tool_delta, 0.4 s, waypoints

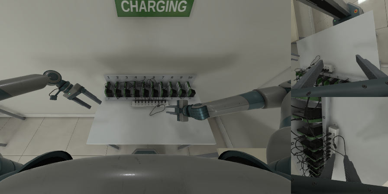R 170 657 328, -40 80 44, -2 48 -88, 28. L -353 586 330, 55 82 -15, -83 55 -1, 110. Base. Head 0 56. Camera 805, 0 83 56, 100 0 0

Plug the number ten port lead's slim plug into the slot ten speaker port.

R516501539491521437499 L500500500 B500500500
